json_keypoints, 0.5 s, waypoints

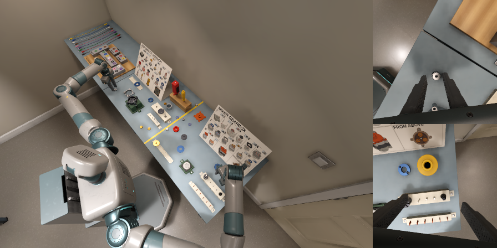R 602 -239 153, 0 0 -100, 0 -100 0, 128. L 187 865 38, 0 0 -100, 58 82 0, 38. Base. Camera 345 -317 1173, 20 45 -87, 91 -42 -1
{"right": {"points": [602.6, -238.9, 272.7, 602.4, -165.0, 152.6, 602.2, -313.0, 152.8]}, "left": {"points": [186.8, 865.2, 157.9, 203.6, 888.9, 37.9, 170.2, 841.7, 37.8]}, "base": [0.0, 0.0, 0.000]}

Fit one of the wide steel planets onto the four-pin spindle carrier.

{"right": {"points": [602.5, -238.8, 272.7, 602.4, -164.9, 152.7, 602.1, -312.9, 152.8]}, "left": {"points": [189.0, 867.4, 140.8, 207.8, 889.1, 20.7, 169.8, 845.4, 20.9]}}
